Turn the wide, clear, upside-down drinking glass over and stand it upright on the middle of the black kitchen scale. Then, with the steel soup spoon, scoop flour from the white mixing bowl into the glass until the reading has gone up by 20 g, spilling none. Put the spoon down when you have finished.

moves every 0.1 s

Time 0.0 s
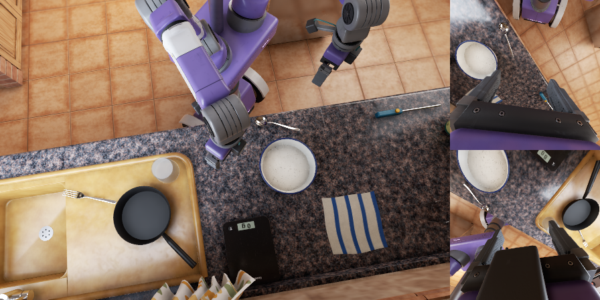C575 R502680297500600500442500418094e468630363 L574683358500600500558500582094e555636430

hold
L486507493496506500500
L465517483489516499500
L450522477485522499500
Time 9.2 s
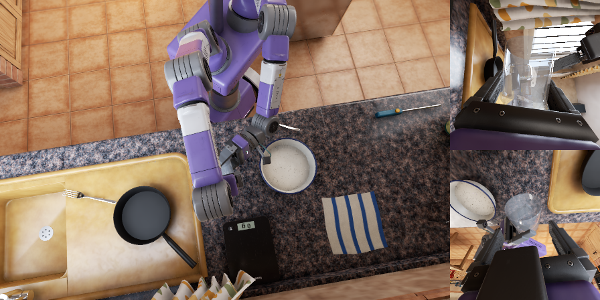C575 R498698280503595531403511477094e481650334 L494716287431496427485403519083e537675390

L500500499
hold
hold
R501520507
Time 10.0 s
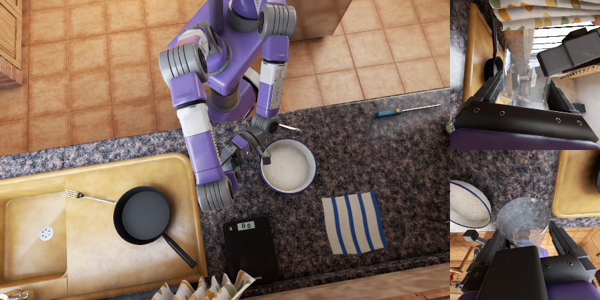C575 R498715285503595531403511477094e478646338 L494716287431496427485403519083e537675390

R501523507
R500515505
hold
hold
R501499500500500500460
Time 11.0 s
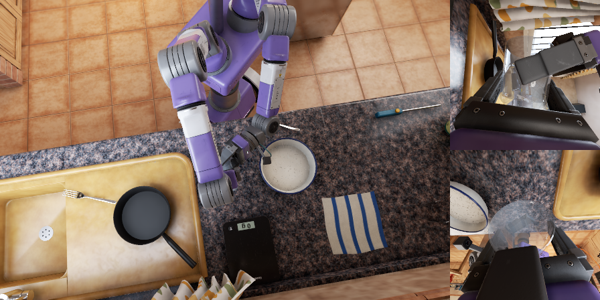C575 R498720286503595531403510478089e477646338 L494716287432496427485403519083e538675390

R501500501500500500490
R501500500500500500490
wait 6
L499500500500500499511
hold
hold
R501499501500500500500
hold
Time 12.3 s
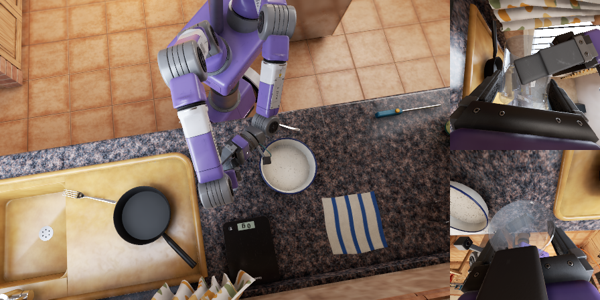C575 R498720286503595531403511477089e477646338 L494716287432496427485403519091e537675390

hold
L508501508e501494502
L521502522
R504503491494501500500 L531500533500500501500
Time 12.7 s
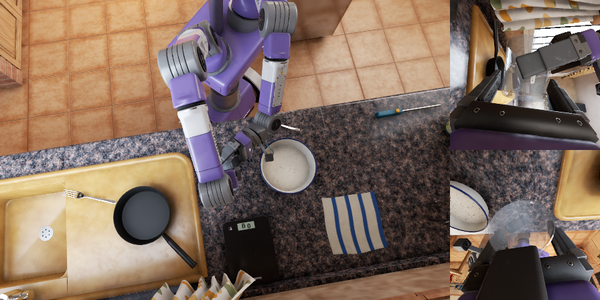C575 R499720287503595531403511477089e477646339 L498717291432497427484403519094e539671392

R512508474482504499500 L536499537502500501500
R517511462474505498500 L539496538505499502500
R518511459471506498500 L542492540508497503500
R519510458470506499500 L545489541511496503500
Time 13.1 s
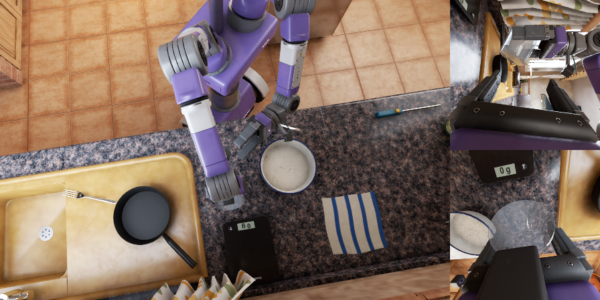C575 R504724273506600499402505481089e478643341 L514715307434500425487402512094e549660401

R519509458470506499500 L546487542513496504500
R518508458470506498500 L547486542514496505500
R518507458470506498500 L546487543514496505500e514470539
R516506463473505498500 L542488539513496504500e510475536
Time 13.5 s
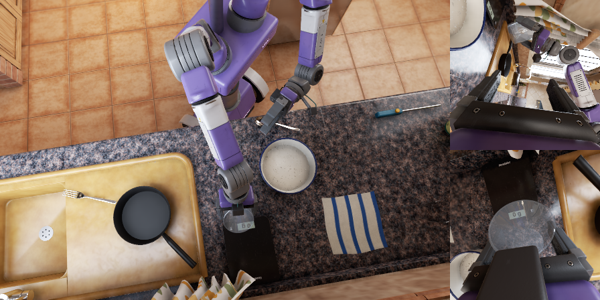C575 R512728255505590457401500489089e483642342 L534709325438511422493401492094e557646417

R514505470478504499500 L535490532510497503500e508482531
R512504475481503499500 L530492527509497503500e506487526
R511505476483503499500e545509503 L527492525508498503500
R510505479484503499500e559515507 L526492523507498502500
